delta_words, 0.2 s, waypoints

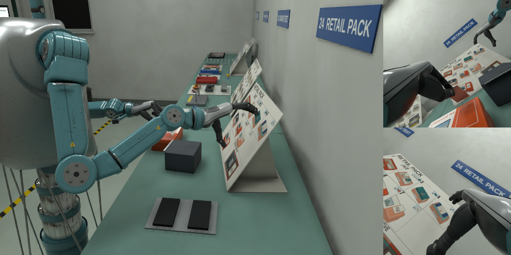R 144 332 831, 69 70 19, 67 -72 18, 96, tips 15 -21 118, 21 115 119, 4 115 120. L -120 415 1131, 76 62 -17, -63 78 1, 0, tips 16 -39 124, 17 -50 125, 6 -44 67. Base. Camera 537, 0 37 93, 100 1 0

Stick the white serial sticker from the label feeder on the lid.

R right 0t501500500i500500500m500500500 L down 10 tipnear 1 ccw 1 tipright 1t502495499i500501499m500500500 B500500500
